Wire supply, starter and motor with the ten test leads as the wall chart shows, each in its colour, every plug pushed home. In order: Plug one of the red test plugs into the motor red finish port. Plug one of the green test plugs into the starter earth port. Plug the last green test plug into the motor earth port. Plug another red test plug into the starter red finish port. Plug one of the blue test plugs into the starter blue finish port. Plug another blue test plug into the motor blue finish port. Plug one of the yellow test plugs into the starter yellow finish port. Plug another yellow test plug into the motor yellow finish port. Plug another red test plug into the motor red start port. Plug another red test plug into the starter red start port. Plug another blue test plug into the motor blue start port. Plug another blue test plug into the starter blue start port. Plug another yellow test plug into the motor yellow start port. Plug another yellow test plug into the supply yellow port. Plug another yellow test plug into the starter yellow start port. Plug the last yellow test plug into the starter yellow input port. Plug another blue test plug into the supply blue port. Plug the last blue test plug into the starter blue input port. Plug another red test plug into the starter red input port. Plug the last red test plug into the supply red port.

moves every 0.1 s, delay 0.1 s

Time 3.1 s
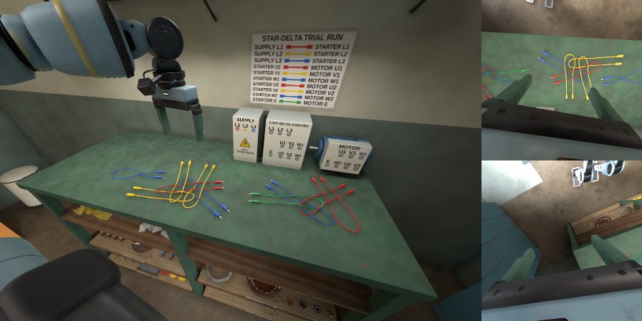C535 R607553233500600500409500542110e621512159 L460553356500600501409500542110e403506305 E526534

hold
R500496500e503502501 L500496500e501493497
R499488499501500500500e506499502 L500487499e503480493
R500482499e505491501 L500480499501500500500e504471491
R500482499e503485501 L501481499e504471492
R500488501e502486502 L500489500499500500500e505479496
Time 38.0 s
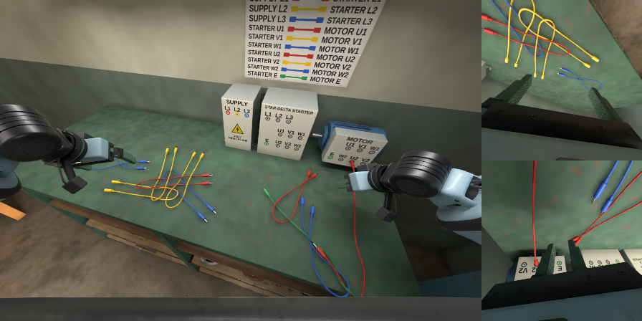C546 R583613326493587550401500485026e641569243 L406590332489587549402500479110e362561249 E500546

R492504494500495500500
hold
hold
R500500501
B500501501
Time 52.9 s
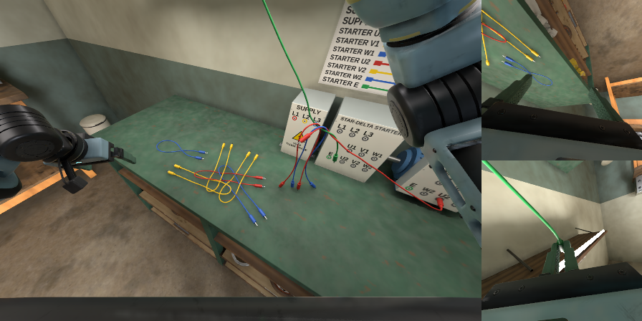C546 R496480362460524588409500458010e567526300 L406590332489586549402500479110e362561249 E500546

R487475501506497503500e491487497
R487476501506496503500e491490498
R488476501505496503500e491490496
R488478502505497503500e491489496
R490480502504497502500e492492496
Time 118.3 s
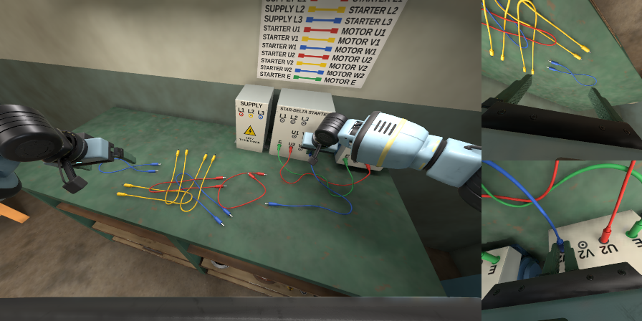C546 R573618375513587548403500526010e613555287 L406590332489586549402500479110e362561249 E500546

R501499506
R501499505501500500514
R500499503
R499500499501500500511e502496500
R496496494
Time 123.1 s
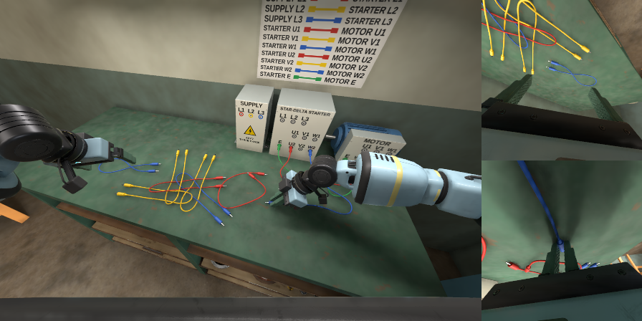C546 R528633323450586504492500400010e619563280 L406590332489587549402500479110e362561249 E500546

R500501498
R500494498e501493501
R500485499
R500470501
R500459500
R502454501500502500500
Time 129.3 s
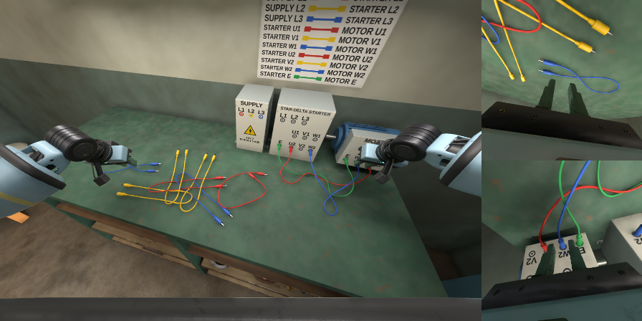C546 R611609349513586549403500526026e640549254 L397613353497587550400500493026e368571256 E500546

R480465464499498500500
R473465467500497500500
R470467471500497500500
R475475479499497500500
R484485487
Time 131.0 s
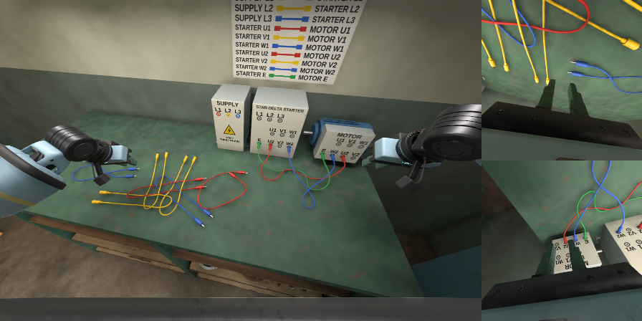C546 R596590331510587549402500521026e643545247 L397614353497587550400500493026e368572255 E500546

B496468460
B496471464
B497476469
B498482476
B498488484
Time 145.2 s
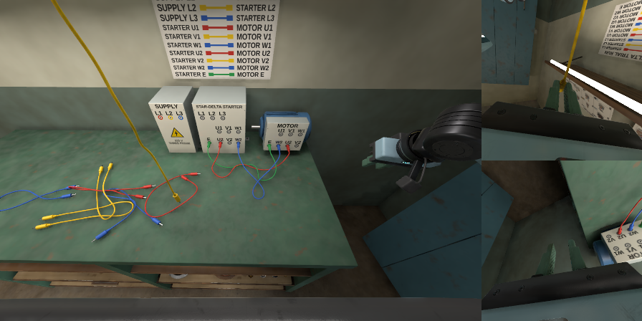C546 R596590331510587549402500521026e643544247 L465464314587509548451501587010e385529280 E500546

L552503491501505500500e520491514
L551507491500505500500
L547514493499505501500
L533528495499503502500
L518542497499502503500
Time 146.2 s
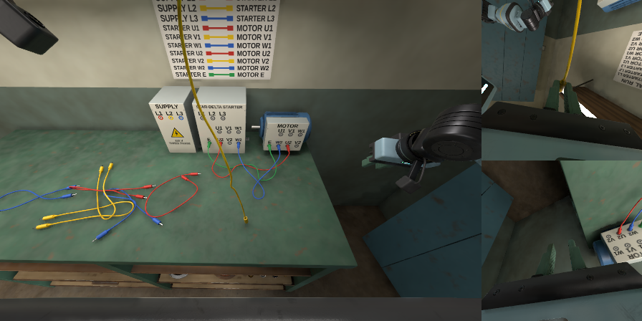C546 R596590331510587549402500521026e643544247 L492496314588519544455500589010e390540286 E500546

L494535538495486509500
L493533542494485509500
L493532543493484508500
L494532543493483508500
L494534542492483508500
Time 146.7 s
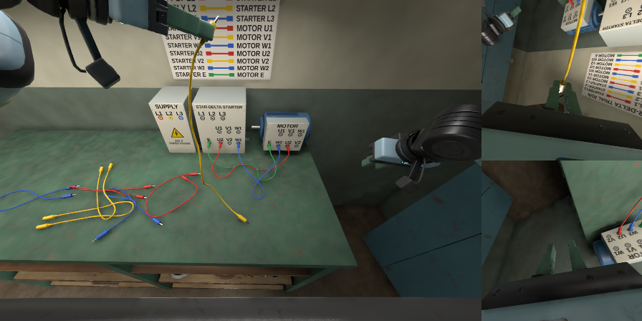C546 R596590331510587549402500521026e643544247 L488517338566540564431500572010e391541288 E500546

L494538539491484508500
L496543534491484507500
L497548528491484506500e515505509
L498552522490484506500e514507508
L500556515490485506500e514511508
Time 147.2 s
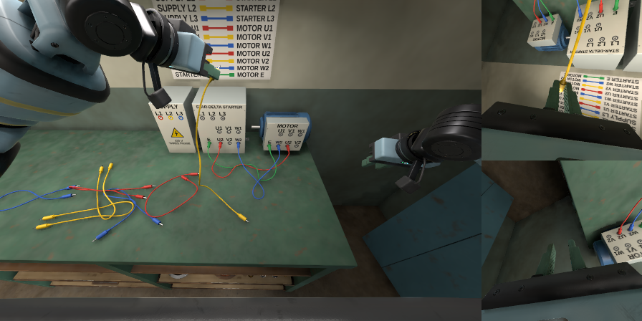C546 R596590331510587549402500521026e643544247 L485541355539559571412500548010e399544292 E500546

L502558509490486505500
L502560506489487504500
L502560504489487504500
L502560503490488503500
L503559503490488502500e517520505
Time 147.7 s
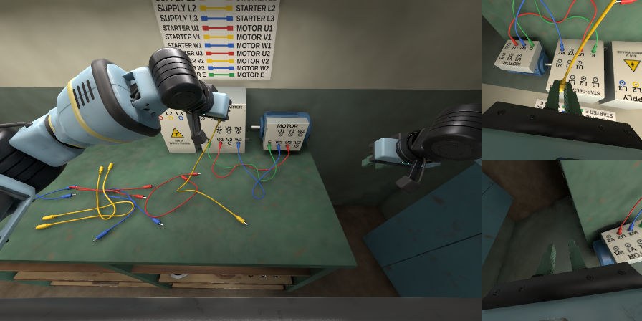C546 R596590331510587549402500521026e643544247 L486571358518573566404500527010e406552296 E500546

L503557504489488502500e518518504
L502556504490488502500e519520503
L502552507491489501500e518520502
L502550511492491501500e519519502
L502542517494494500500
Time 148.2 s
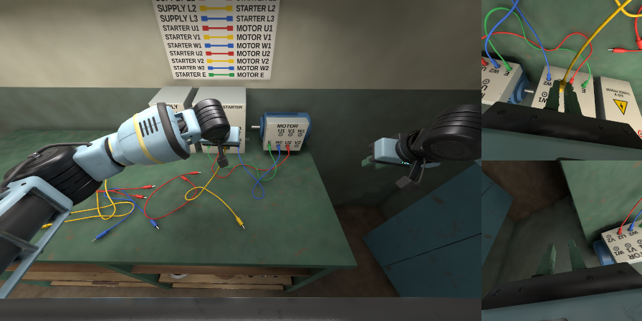C546 R596590331510587549402500521026e643544247 L487603362502585553400500504010e418565298 E500546

L501534523497496500500
L501526525499498500500
L501520523
L500512518
L500507512
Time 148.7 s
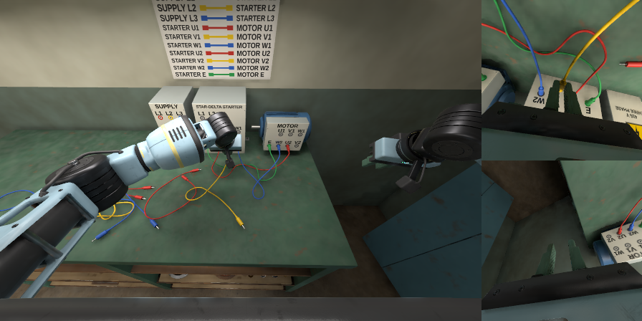C546 R596590331510587549402500521026e643544247 L487616373500587550400500500010e426569298 E500546

L500503506500500499500
hold
L500499500500500500500
hold
hold
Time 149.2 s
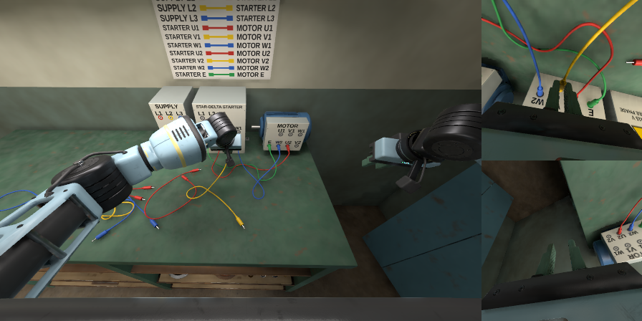C546 R596590331510587549402500521026e643544247 L487618375500587550400500500010e428570299 E500546

hold
hold
L501500507
L502501514
L502501516
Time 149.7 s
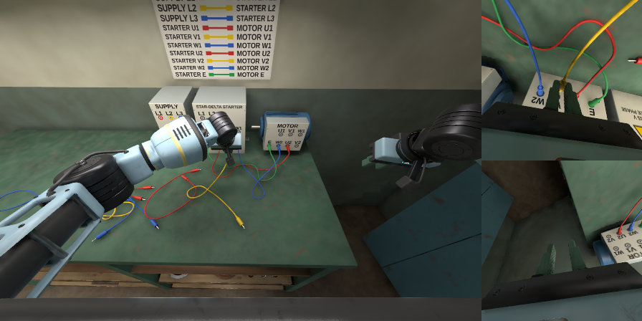C546 R596590331510587549402500521026e643544247 L487618378500587550400500500010e431569299 E500546

L501500513
L500500510500500500500
L500500508
L500500509
L500500512
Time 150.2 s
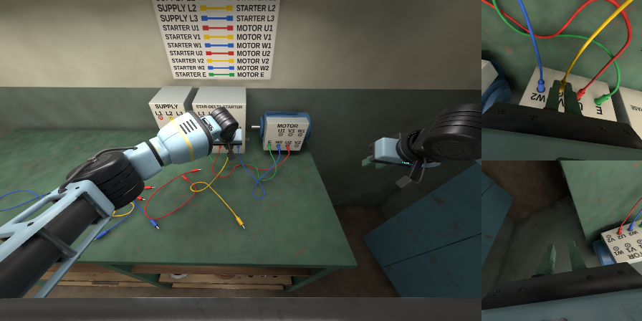C546 R596590331510587549402500521026e643544247 L488617384500587550400500500010e436568300 E500546

L501502514
L501502512
L501502509
hold
L500502503
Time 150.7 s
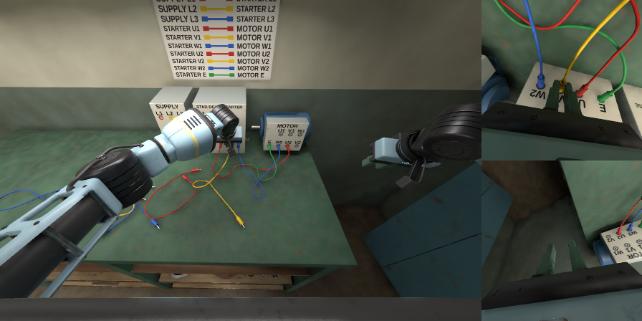C546 R596590332510587549402500521026e644544247 L488617387499587549400500499010e440567301 E500546

L500501500
L501501499
L501501499
hold
hold
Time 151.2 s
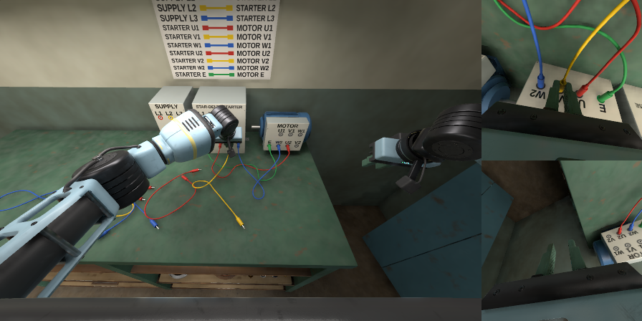C546 R596590331510587549402500521026e643544247 L488617386500587550400500500010e438568300 E500546

R499501499500494500500 L501501500500500500515
R497503498500487500500 L501500500
R494505497500479500500 L501495496e495495501
R492506495500471500500 L498487490
R491506494501467501500 L492477481
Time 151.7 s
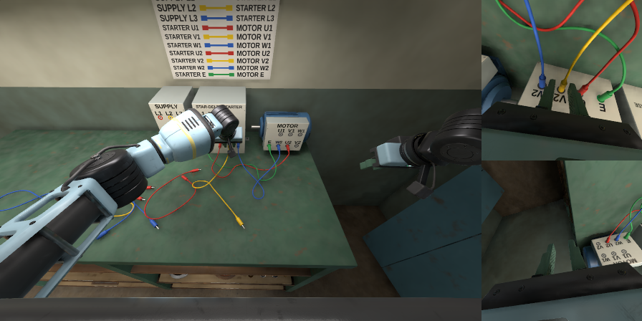C546 R594591330499587549400500497026e644545243 L488616385500586550400500500025e437567300 E500546

R491506494501466501500 L484472474500499500500
R491506494500466500500 L471475472500498500500
R491506494500466500500 L460483472500497500500
R490507494501466501500 L453488473499496500500e449496486
R491507494501466501500 L451489473499496500500
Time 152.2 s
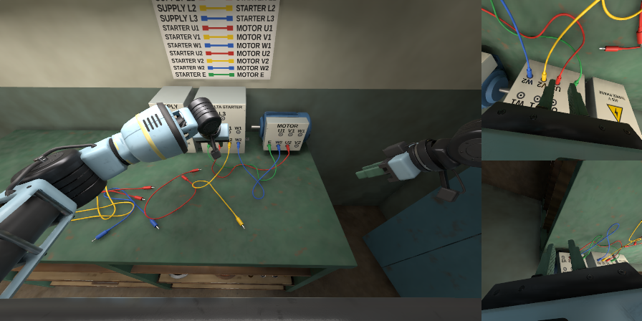C546 R589596326467587537426500433026e646547238 L472604369498586550400500496025e411564296 E500546

R491506493501466500500 L450488472500496501500
R491506493500466500500 L449490471500496501500
R492507493500466500500 L447489472500496500500e453493471
R492507493501466500500 L445489471499496500500e453490467
R492506493501466500500 L446488470499496500500
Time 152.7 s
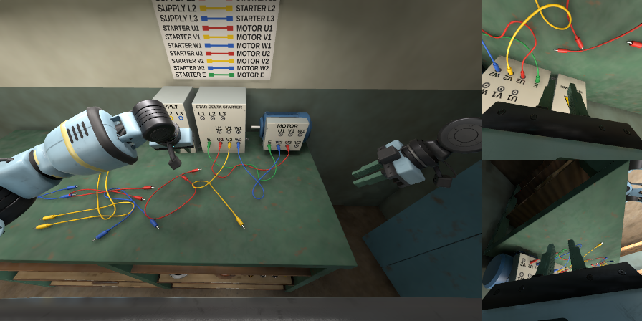C546 R585599323451587510480500402026e644548246 L444598354495586550401500489025e385562281 E500546

R493507492500466500500 L446489470499496501500
R493507493500467500500e490500524 L446489470500496501500
R493507493501467500500 L446489470500496500500
R493507493501466500500 L450489472500496500500
R493508492500466500500 L455490475499497500500
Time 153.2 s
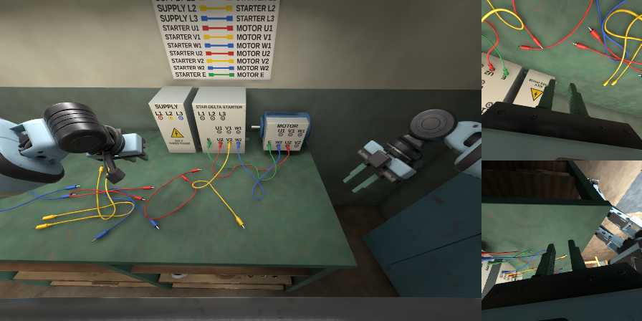C546 R581603319453587482536500407026e640549256 L418593339491586550402500482025e368558263 E500546

R494507493500466500500 L468493482499498500500
R494507494500466500500e484501524 L480496489
R494508494500467500500e484500523 L491498495
R494507494501467500500e484501521
R495507493501466500500e484502520
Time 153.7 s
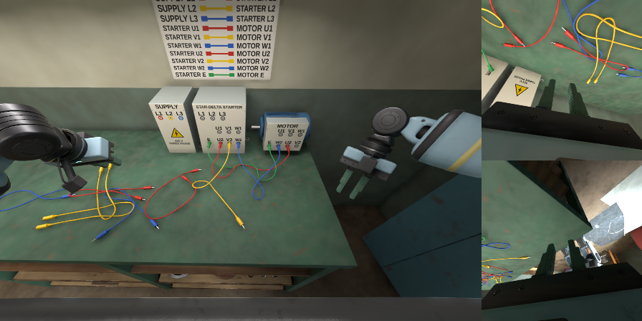C546 R578607315473587458584500446026e631550269 L406590331490587549402501479025e361553248 E500546

R495507494500467500500e484501518
R495508494500467500500e484502518 L500501500
R494507494500466500500e485501515
R494507494500466500500e486502513
R495507495500467500500e487501512
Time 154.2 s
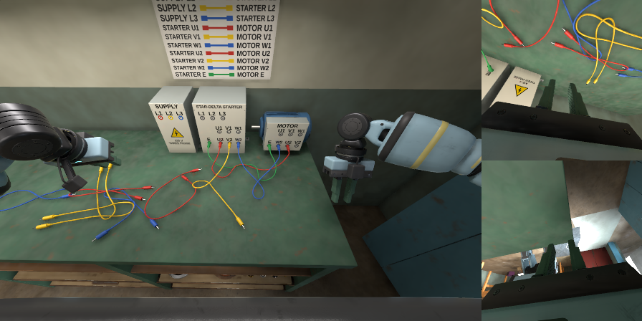C546 R575611312504587450600500507026e623552279 L406590332490587549402500479025e361553248 E500546

R495508495500469500500e488496511
R495506496500472501500e490491509
R496503497501480501500e493492506
R498503498500487500500
R500501499500494500500
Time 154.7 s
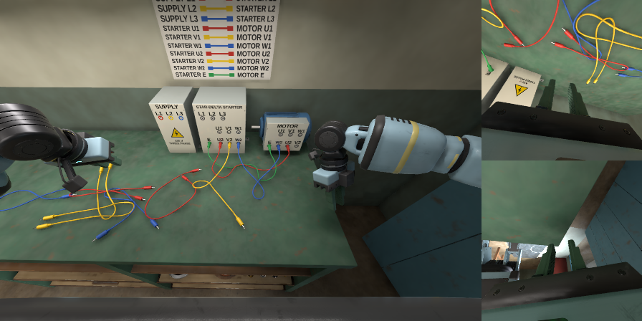C546 R573614310527587458584500554026e617549284 L406590332490587549402500479025e361553248 E500546

hold
R500500500
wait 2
B500502500
B500506500
B500510500
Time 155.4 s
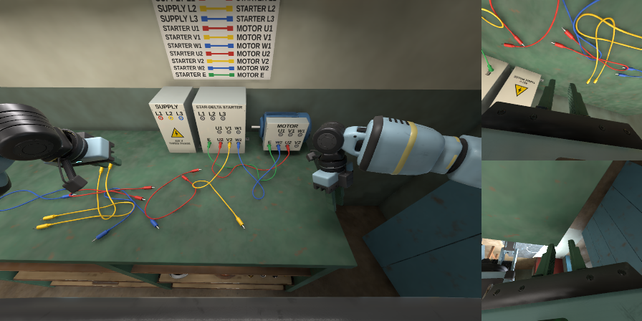C546 R572614310528587459583500556026e616550284 L406590332490587549402500479025e360553248 E500546

B500514500
B500518500
B500522500
B500526500
B500528500
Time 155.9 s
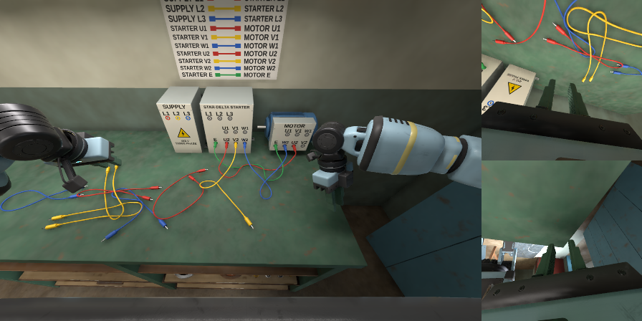C546 R572614310528587459583500556026e615550284 L406590332490587549402500479025e359553248 E500546

B499531500
B499533500
B500535500
B500536501
B500537501
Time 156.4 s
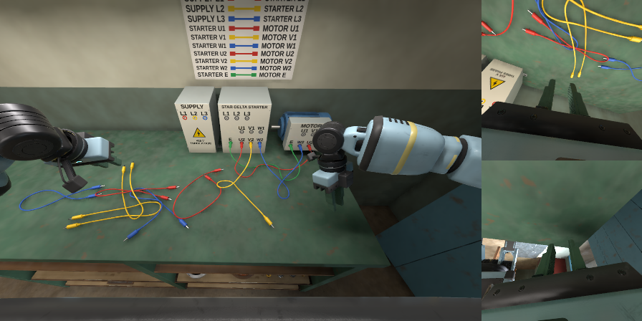C546 R572614310528587459583500556026e617550285 L406590332490587549402500479025e360553248 E500546

B500538500
B500538500
B500538500
B500537500
B499536500
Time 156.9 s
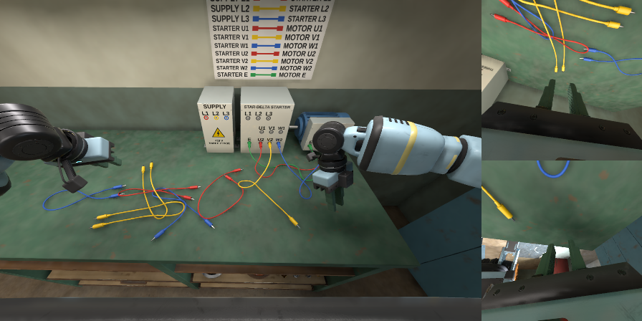C546 R572614310528587459583500556026e617550284 L406590332490587549402500479025e361553248 E500546

B499534500
B500532500
B500529500
B500526500
B500524500
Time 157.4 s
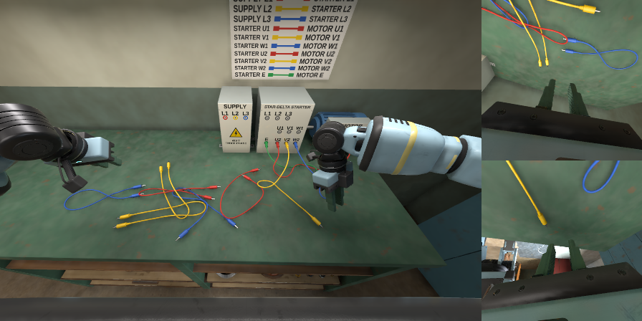C546 R573614310528587459583500556026e616550284 L406590332490587549402500479025e359553248 E500546

B500520500
B500516500
B500513500
B500509500
hold
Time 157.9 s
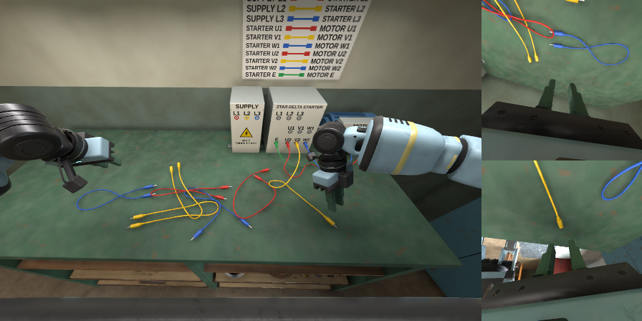C546 R573614310528587459583500556026e616550284 L406590332490587549402500479025e360553248 E500546

hold
hold
hold
hold
R499501500
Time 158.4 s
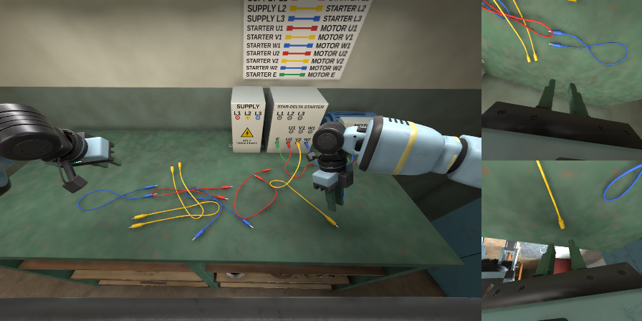C546 R572614310528587459583500556026e616550284 L406590332490587549402500479025e360553248 E500546

R501507500
R502513499
R502519499
R501521500
R501517500
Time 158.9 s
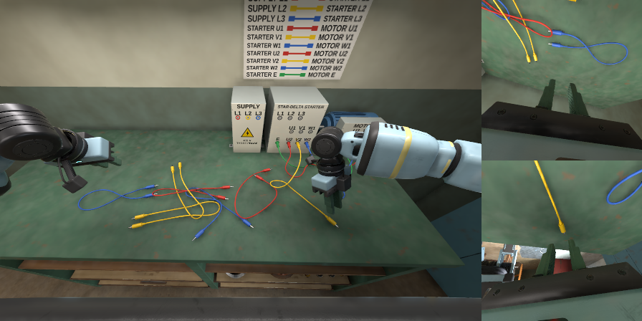C546 R573619310528587459583500556026e616552284 L406590332490587549402500479025e360553248 E500546

R500511500
hold
hold
hold
hold
hold
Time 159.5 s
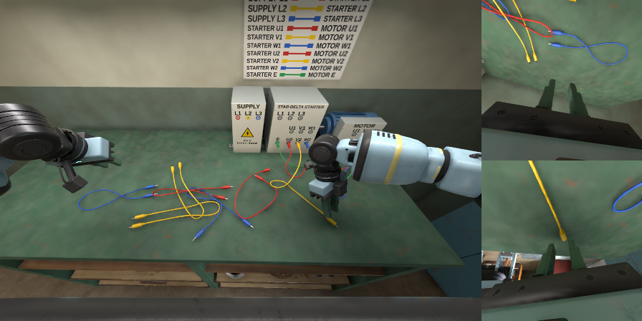C546 R573624310528587459583500556026e616555285 L406590332490587549402500479025e361553248 E500546

R502506498
R503512497500499500500
R504516496500498500500
R505517496500498500500
R504514496
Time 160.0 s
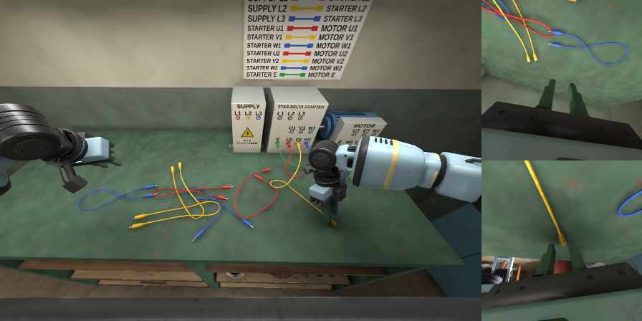C546 R574629308529587459582500558026e616557284 L406590332490587549402500479025e361553248 E500546

R502509498500499500493
R501505499
hold
R500500500
R500499500500500500481
